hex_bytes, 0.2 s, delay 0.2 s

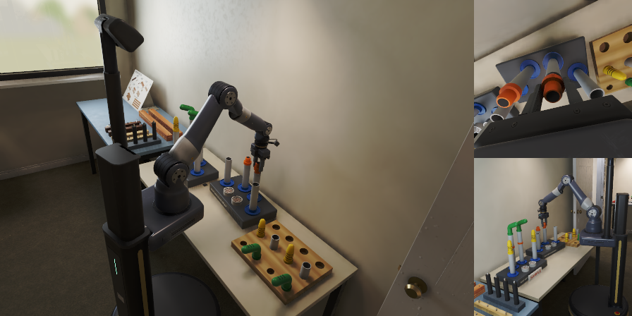R 177 823 1372, 0 100 -1, 51 -1 -86, 42. Base. Camera 1085, 4 49 87, 100 -8 0

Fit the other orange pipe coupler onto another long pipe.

7FF7FB862800800800B27800800800
